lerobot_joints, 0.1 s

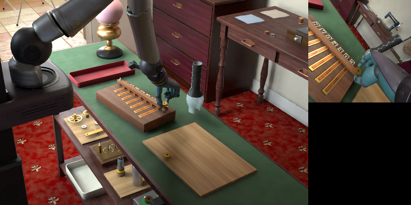R joints 19 57 14 108 -31 -18 -4, 546 5 84, 0 0 -100, 93 36 0, 17, tips 14 24 124, 16 68 125, 6 44 73, -10 41 65, -21 40 59. Torso joints 814. Base. Camera -311 -1161 940, 49 71 -51, 83 -56 2
{"j1.pos": 19.2, "j2.pos": 56.6, "j3.pos": 13.8, "j4.pos": 108.4, "j5.pos": -30.5, "j6.pos": -17.7, "j7.pos": -4.0, "grip.pos": 18, "thumb_x.pos": 13.9, "thumb_y.pos": 23.7, "thumb_z.pos": 124.0, "index_x.pos": 16.3, "index_y.pos": 68.5, "index_z.pos": 124.8, "middle_x.pos": 6.5, "middle_y.pos": 43.6, "middle_z.pos": 73.4, "ring_x.pos": -10.0, "ring_y.pos": 40.9, "ring_z.pos": 65.5, "little_x.pos": -21.0, "little_y.pos": 40.1, "little_z.pos": 59.2, "t1.pos": 814.4, "forward.pos": 0.0, "left.pos": 0.0, "turn_left.pos": 0.0}

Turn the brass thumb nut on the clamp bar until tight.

{"j1.pos": 19.2, "j2.pos": 56.6, "j3.pos": 13.8, "j4.pos": 108.3, "j5.pos": -30.5, "j6.pos": -17.7, "j7.pos": -3.9, "grip.pos": 13, "thumb_x.pos": -1.1, "thumb_y.pos": 28.7, "thumb_z.pos": 124.0, "index_x.pos": 31.3, "index_y.pos": 63.5, "index_z.pos": 124.8, "middle_x.pos": 6.4, "middle_y.pos": 43.6, "middle_z.pos": 73.4, "ring_x.pos": -10.1, "ring_y.pos": 40.9, "ring_z.pos": 64.8, "little_x.pos": -20.6, "little_y.pos": 40.1, "little_z.pos": 59.3, "t1.pos": 814.3, "forward.pos": -0.1, "left.pos": 0.1, "turn_left.pos": 0.0}
